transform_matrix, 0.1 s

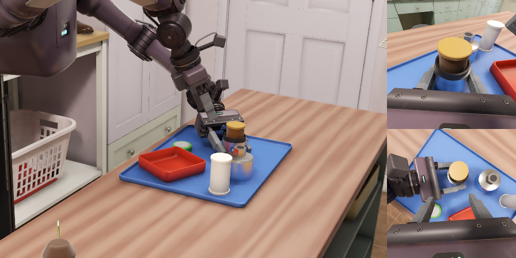R 496 -90 129, 38 17 -91, 40 -92 -1, 70. L 568 -85 33, 48 -79 -39, -85 -52 0, 58. Base. Camera 602 -1488 591, -9 94 -34, 99 11 5
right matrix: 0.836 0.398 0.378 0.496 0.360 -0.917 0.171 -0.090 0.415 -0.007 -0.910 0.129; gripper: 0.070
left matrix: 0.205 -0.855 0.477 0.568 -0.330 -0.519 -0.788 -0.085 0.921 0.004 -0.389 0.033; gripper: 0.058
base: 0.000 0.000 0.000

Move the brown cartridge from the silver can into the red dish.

right matrix: 0.872 0.288 0.396 0.542 0.264 -0.958 0.115 -0.088 0.412 0.004 -0.911 0.129
left matrix: 0.202 -0.855 0.477 0.568 -0.329 -0.518 -0.790 -0.086 0.923 0.003 -0.386 0.033; gripper: 0.048
